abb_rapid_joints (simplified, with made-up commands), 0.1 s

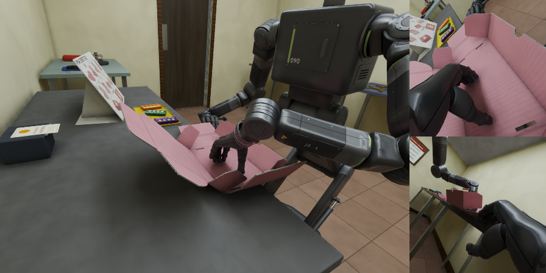R joints -25 24 16 84 131 -86 -116, 239 -254 750, 40 77 -50, 22 44 87, 52, tips 15 13 124, 20 81 126, 4 80 125, -12 81 121, -28 83 109. L joints 43 28 -55 97 75 -73 -49, 392 32 796, 1 -1 -100, 14 99 -1, 85, tips 14 3 125, 21 -98 125, 4 -96 124, -12 -98 122, -27 -98 106. Torso joints 293. Base. Camera 764 412 1143, -52 -74 -43, -83 56 5
T_ROB_R: MoveAbsJ [-24.7,23.8,16.1,84.2,131.1,-85.6,-115.7], v10, fine, tool0;
T_ROB_R: g_MoveTo 52.5;
T_ROB_R: Set_thumb [14.6,13.1,124.4];
T_ROB_R: Set_index [20.5,80.9,125.9];
T_ROB_R: Set_middle [3.8,80.3,125.3];
T_ROB_R: Set_ring [-12.3,80.8,121.4];
T_ROB_R: Set_little [-27.7,83.4,109.1];
T_ROB_L: MoveAbsJ [42.8,28.0,-55.1,97.1,75.3,-73.0,-48.6], v10, fine, tool0;
T_ROB_L: g_MoveTo 85.1;
T_ROB_L: Set_thumb [13.8,3.5,124.7];
T_ROB_L: Set_index [20.6,-97.6,125.4];
T_ROB_L: Set_middle [3.9,-95.6,124.3];
T_ROB_L: Set_ring [-12.4,-98.3,121.8];
T_ROB_L: Set_little [-27.3,-97.7,105.8];
Set_torso [293.0];
Set_base [0.0,0.0,0.0];

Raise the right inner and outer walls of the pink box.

T_ROB_R: MoveAbsJ [-28.2,25.8,18.0,95.2,130.0,-80.7,-108.3], v500, fine, tool0;
T_ROB_R: g_MoveTo 52.7;
T_ROB_R: Set_thumb [14.6,13.3,124.1];
T_ROB_R: Set_middle [3.8,80.5,125.3];
T_ROB_R: Set_ring [-12.3,81.1,121.4];
T_ROB_R: Set_little [-27.4,83.1,109.0];
T_ROB_L: MoveAbsJ [42.5,27.9,-55.5,96.3,75.0,-73.0,-48.9], v60, fine, tool0;
T_ROB_L: g_MoveTo 85.9;
T_ROB_L: Set_thumb [14.7,3.1,124.9];
T_ROB_L: Set_index [20.6,-96.9,125.4];
T_ROB_L: Set_middle [3.7,-97.7,125.4];
T_ROB_L: Set_ring [-12.3,-97.9,121.7];
T_ROB_L: Set_little [-27.6,-99.1,105.5];
Set_base [0.0,-0.2,0.0];
